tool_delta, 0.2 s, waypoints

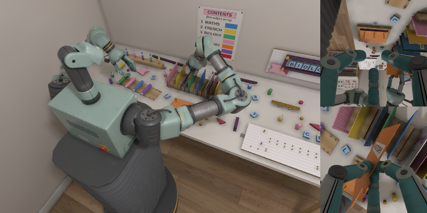R 104 771 875, -16 92 36, 84 32 -44, 0, tips 0 -10 146, 6 4 146, -6 4 146. L -233 724 858, 54 82 -21, -6 29 96, 29, tips 0 23 147, 19 -11 147, -20 -11 147. Base. Camera 996, -8 77 63, 99 10 0

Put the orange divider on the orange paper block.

R457508499526499506500t500507497i490494494m510495494 L500500500500500500501t500500500i500500500m500500500 B500500500
